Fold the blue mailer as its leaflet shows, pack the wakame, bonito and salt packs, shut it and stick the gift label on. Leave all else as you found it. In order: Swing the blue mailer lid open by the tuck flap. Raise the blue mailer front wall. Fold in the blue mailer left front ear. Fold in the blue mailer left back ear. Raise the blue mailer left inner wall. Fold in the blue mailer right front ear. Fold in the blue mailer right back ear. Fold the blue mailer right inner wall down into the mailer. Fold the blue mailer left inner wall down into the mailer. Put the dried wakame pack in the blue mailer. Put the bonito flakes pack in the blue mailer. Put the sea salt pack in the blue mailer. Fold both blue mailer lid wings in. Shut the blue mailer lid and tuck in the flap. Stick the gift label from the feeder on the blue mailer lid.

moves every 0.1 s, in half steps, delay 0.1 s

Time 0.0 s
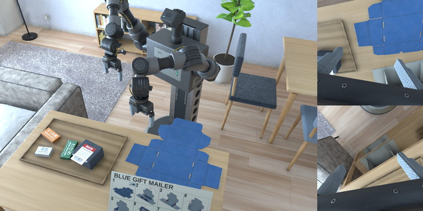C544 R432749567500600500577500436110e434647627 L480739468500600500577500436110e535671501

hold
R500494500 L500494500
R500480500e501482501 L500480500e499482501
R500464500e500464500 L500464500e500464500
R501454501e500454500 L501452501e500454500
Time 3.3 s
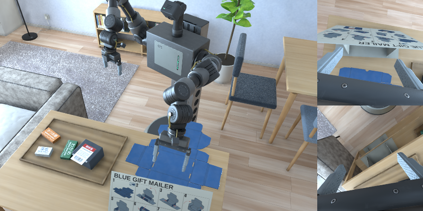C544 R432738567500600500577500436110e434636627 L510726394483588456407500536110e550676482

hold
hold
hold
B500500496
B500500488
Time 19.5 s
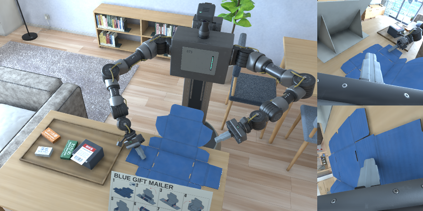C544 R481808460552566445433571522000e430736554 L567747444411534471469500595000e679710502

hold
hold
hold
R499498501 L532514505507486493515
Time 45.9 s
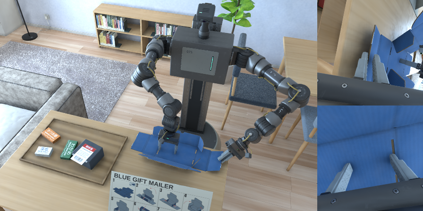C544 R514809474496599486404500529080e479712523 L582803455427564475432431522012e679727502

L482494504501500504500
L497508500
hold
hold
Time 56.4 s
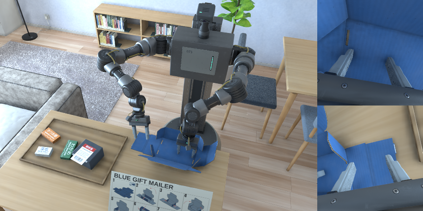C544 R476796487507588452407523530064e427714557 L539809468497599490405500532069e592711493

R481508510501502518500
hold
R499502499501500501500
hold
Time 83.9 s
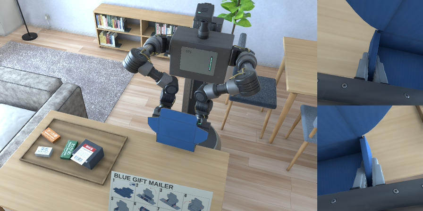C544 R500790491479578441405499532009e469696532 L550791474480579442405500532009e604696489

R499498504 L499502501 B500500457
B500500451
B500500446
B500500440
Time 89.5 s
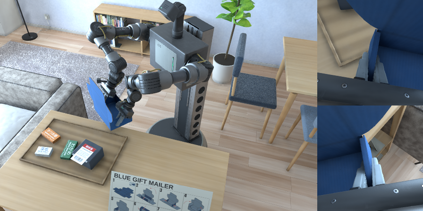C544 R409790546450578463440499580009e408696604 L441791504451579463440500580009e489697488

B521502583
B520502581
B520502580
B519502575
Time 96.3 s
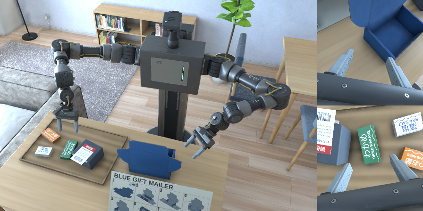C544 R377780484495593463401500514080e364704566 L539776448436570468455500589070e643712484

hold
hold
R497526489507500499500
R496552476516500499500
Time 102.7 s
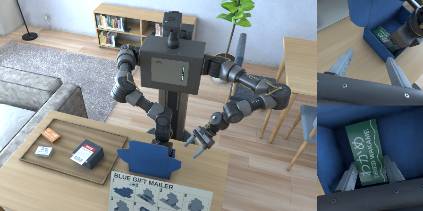C544 R503806453496598480402500521053e457710490 L539776449436570468455500589070e643712484

hold
R500500500500500500511
R500494500500500500515
R500470503
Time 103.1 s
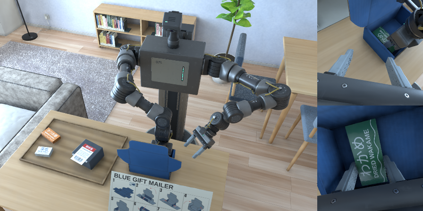C544 R503807453496598480402500521057e457710490 L539776449436570468455500589070e643712484

R501442507497500500507
R501414518493500501500
R494402531491504503500
R461418535491516503500e469426519
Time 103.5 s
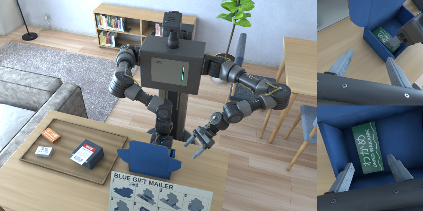C544 R503793456495597476402500521071e455702491 L539776449436570468455500589070e643712484

R422448534494530503500e456430523
R385474530499542504500e435450521
R364490529499550504503e420466521
R355498528500554503500e413478522
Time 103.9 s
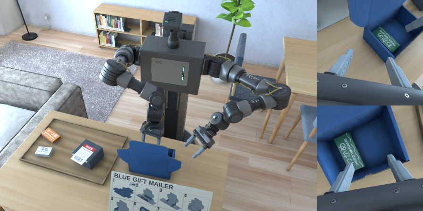C544 R486783463487596474410499543071e446689496 L539776449436570468455500589070e643712484

R354498530500554503504e410482528
R357498530501552504500e422474534
R358498531501552504500e424478537
R359496530499552504500e419488540
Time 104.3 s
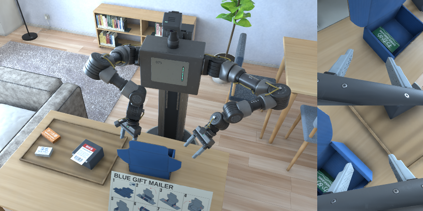C544 R455783469477595481433498574075e427684502 L539776449436570468455500589070e643712484

R357496530499554504500e413498542
R357496530500554503500e413506545
R358496531500552503503e418506548
R361498531500552506500e426508550
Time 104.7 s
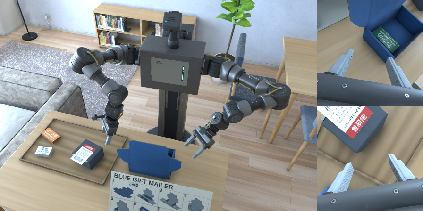C544 R425782475469595491466498594075e409683511 L539776449436570468455500589070e643712484

R362496530500552506504e431510550
R361496531499552504500e435512551
R361496531499552504500e442512550
R362498533499552504500e451516544
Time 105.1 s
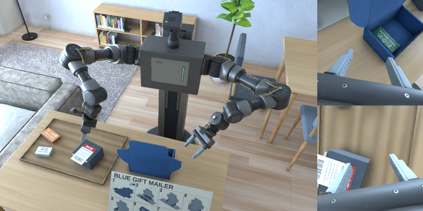C544 R396781482466594503504498600079e394685522 L539776449436570468455500589070e643712484

R362496530499552504500e458518537
R365496530499552504500e467520529
R369496529499550504500
R388496525499542504500
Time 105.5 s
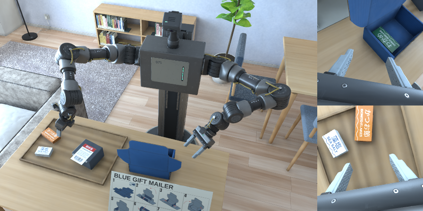C544 R367781488467593516541499591079e384688530 L539776449436570468455500589070e643712484

R418496518500530503500
R456498509500516503500
hold
hold
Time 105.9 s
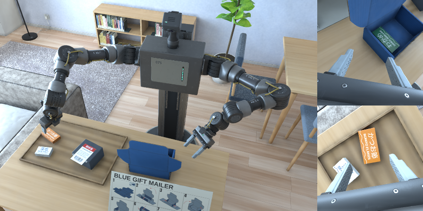C544 R352780492470593522558500581079e382692532 L539776449436570468455500589070e643712484

hold
hold
hold
R491526505496502493500
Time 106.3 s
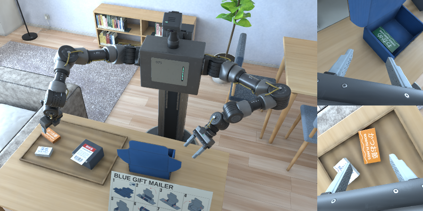C544 R352780491469593521558500582079e382692531 L539776449436570468455500589070e643712484

R484554510490504487500
R477572514488504484500
R479576512489502486500
R484572510492500489500e473554524
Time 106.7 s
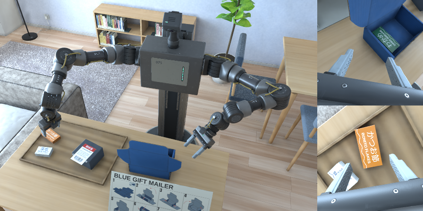C544 R348792494478596516560500580079e377698535 L539776449436570468455500589070e643712484

R491562505493500493500e477556519
R496548504496500496500
R496538504
R499520501499500499500
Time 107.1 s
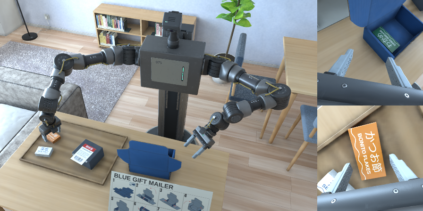C544 R347804495483598513560500580079e373709539 L539776449436570468455500589070e643712484

hold
hold
R500498500500500500472
hold
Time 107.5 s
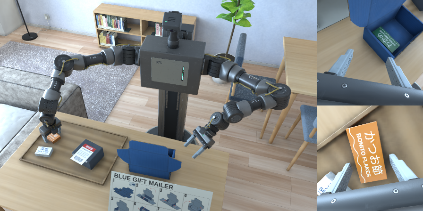C544 R347806495483598512560500580079e373710539 L539776449436570468455500589070e643712484

hold
hold
hold
hold
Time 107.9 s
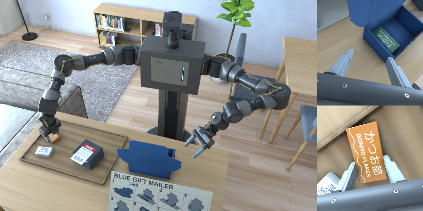C544 R346806495483598513560500580054e373710538 L539776449436570468455500589070e643712484

R500500500500500500490
R500500500500500500490
R500498500500500500490
R500488500
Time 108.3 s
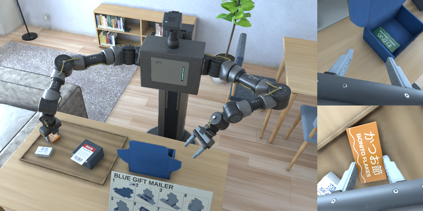C544 R346806495483598513560500580053e373710538 L539776449436570468455500589070e643712484

R500474500
R503454500
R506438497
R507430496
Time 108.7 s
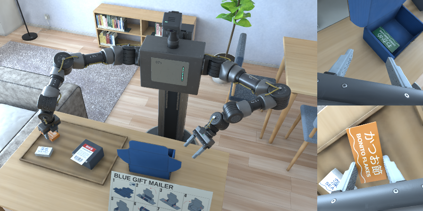C544 R347799495483598512560500580053e373707540 L539776449436570468455500589070e643712484

R507434496
R503458497
hold
hold
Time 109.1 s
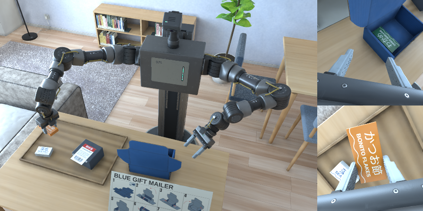C544 R348788494483598512560500580053e373701541 L539776449436570468455500589070e643712484

hold
R514472492
R531448484500496500500
R564452477500480500500
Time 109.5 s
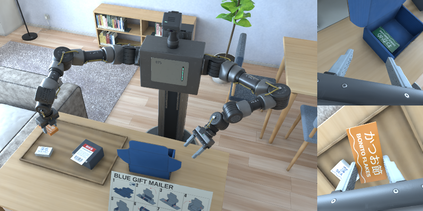C544 R349784493484598512560500580053e374700541 L539776449436570468455500589070e643712484

R590476475500464500500e511468497
R604492475500456500500e517462492
R609500475500452500500e520466486
R612502475500452500500e522480476
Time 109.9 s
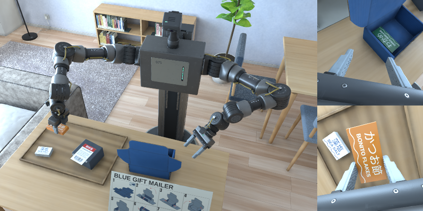C544 R368779488480598507537500593053e377693539 L539776449436570468455500589070e643712484

R615502475501452499500e526484469
R614502474501450499500e530482465
R615502475500450497500
R614502474500450497500
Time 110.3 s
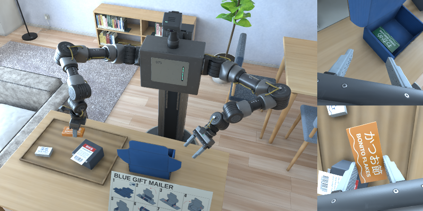C544 R392780482479598500501500600053e382689533 L539776449436570468455500589070e643712484

R614502474500452500500
R612502475500452500500e553486449
R616502474500450500500e560484447
R614502477501450499500
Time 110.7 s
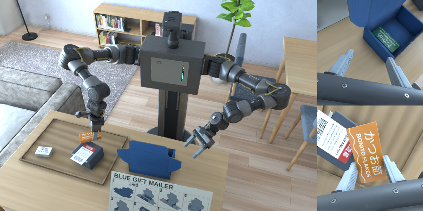C544 R416781477480598493466500594053e392686523 L539776449436570468455500589070e643712484

R615502475500450497500
R612502475499452499500
R615502475500452500500e576494452
R616502474500452500500e579492455
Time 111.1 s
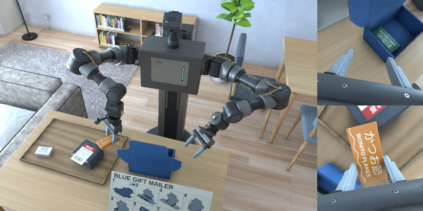C544 R440781472484598486435500576053e405685512 L539776449436570468455500589070e643712484

R615500475500452500500e576496460
R616502477499450499500e571510462
R614502477499450499500
R612502475499452499500
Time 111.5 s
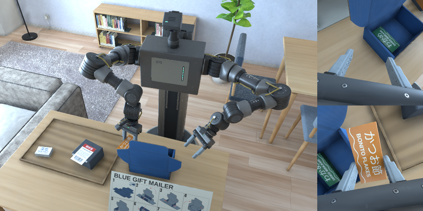C544 R465782466490598482412500548053e422685503 L539776449436570468455500589070e643712484

R607506475500456500500
R574524473500468500500
R536544471499482499500
R507562479
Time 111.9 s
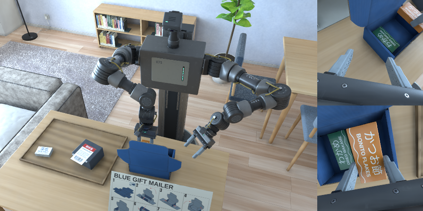C544 R484785461495598480402499522053e437688497 L539776449436569468455500589070e643712484

R496572487
R496570493500500500500
R499566496
R500550497e509532492
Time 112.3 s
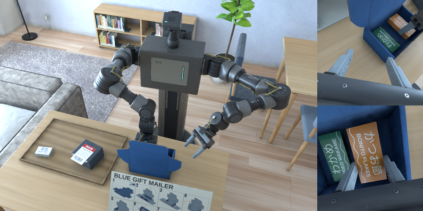C544 R484799458496598480402500520053e439699494 L539776449436570468455500589070e643712484

R497534497
R497520497
R499512499
R500506500
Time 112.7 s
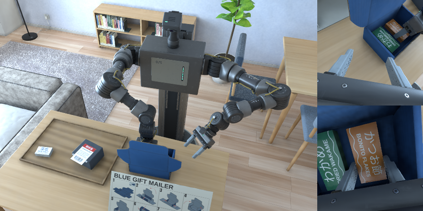C544 R484806457496598480402500520053e440704492 L539776449436570468455500589070e643712484

hold
hold
R499500501500500500511
R499494501500500500515
R500472503
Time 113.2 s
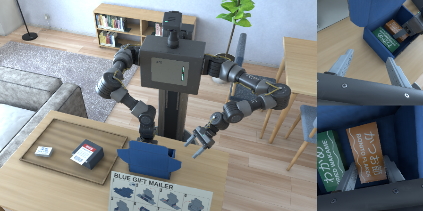C544 R484807457496598480402500520054e440705492 L539776449436570468455500589070e643712484

R500446506499500499504
R503420517494500500500
R498404527491500503503
R473416529491500503500
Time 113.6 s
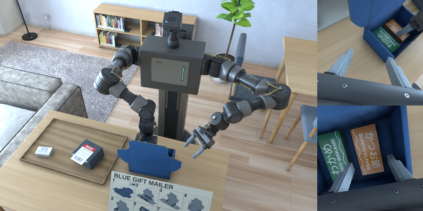C544 R484797459496597478402501520072e438697494 L539776449436570468455500589070e643712484

R439442526491500503504e441446534
R401470521494498500500e412466541
R375488517497496500503
R367498514
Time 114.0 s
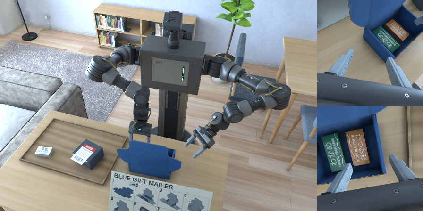C544 R472783464495596472402500520079e426686501 L539776449436569468455500589070e643712484

R368498513499498501504
R371496513497498503500
R370496515496496501503e394510580
R370498515e402510586
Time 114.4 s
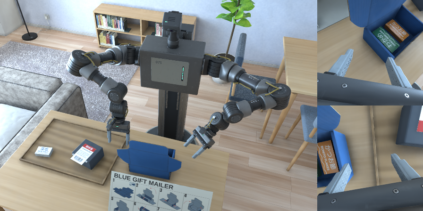C544 R444783467495595470402500518086e401687514 L539776449436570468455500589070e643712484

R367498514497498500504e406522590
R368496513497498500500e415532590
R368496513499498501503e419548592
R368496513499496501500e433544589
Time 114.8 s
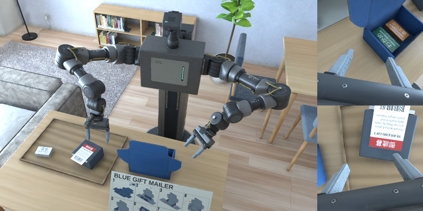C544 R416782470496595468401501515093e381692533 L539776449436570468455500589070e643712484

R370498515496496501503e447532587
R368496513
R368496513497498503504e465534570
R371496513499498501500
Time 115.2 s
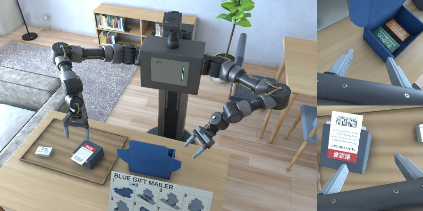C544 R388781473496594466401501513099e369699551 L539776449436570468455500589070e643712484

R367498514499498501503
R368498513496498501500
R372498515496498501500
R392496512497498503500
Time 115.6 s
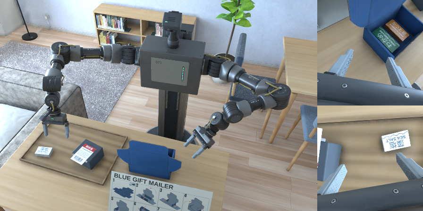C544 R361781476497593464401501511106e365705561 L539776449436570468455500589070e643712484

R422496506499498501500
R458498502499498501500
R486498500
hold
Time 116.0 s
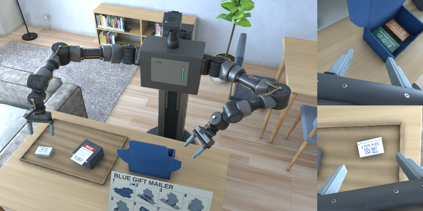C544 R343780478497593463400501509106e364706561 L539776449436570468455500589070e643712484

hold
hold
hold
R499526487508502500500
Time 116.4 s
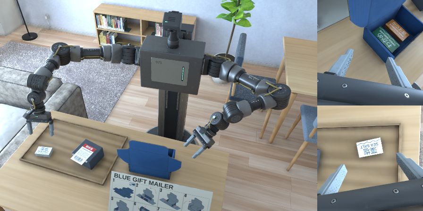C544 R343780478497593463400500509106e364706562 L539776449436570468455500589070e643712484

R499552476516502499500
R501572469520502498500
R499576470518502499500
R499572479513502499500
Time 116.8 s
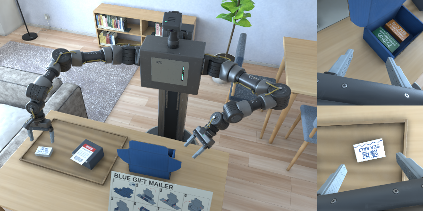C544 R343792473498596473401500510106e368708549 L539776449436570468455500589070e643712484

R499562490508500500500
R499550496506500500500
R499538496
R500520497
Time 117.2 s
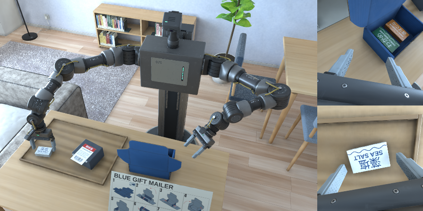C544 R343804470498598479401500511106e373715537 L539776449436570468455500589070e643712484

R501506499500500500500
hold
R501498501500500500471
hold
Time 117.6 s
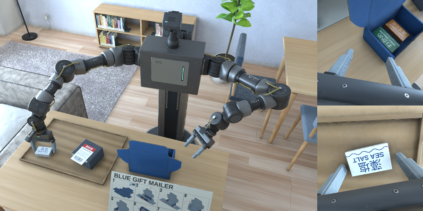C544 R343806470498598479401500511106e374717536 L539776449436570468455500589070e643712484

hold
hold
hold
hold
R500500500500500500490
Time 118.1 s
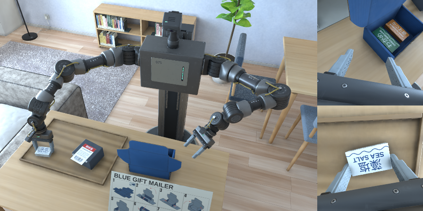C544 R343806470498598479401500511080e374717536 L539776449436570468455500589070e643712484

R500500500500500500490
R500498500500500500490
R500488500
R500474500
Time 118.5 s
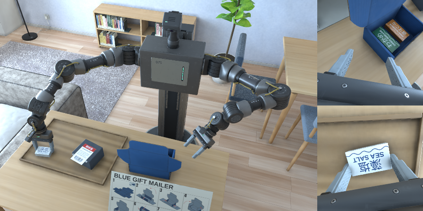C544 R343805470498598479401500511079e374717536 L539776449436570468455500589070e643712484

R500454503
R501436507
R500428508
R501434507
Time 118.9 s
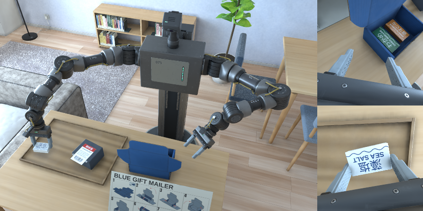C544 R343795471498598479401500511079e373712538 L539776449436570468455500589070e643712484

R501458504
hold
hold
hold
